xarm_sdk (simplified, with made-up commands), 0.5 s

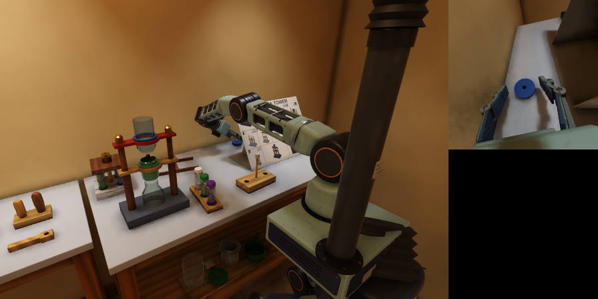R 767 -228 793, 16 -78 -60, -98 -20 0, 80. Base. Camera -260 537 1278, 76 -51 -40, -56 -83 -1
arm.set_servo_cartesian([766.7, -227.7, 793.0, 179.7, -53.0, -78.4])
arm.set_gripper_position(494)
base.move(0.0, 0.0, 0.0)

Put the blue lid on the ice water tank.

arm.set_servo_cartesian([770.7, -241.2, 771.3, 179.9, -53.1, -78.3])
base.move(-0.1, 0.1, 0.0)
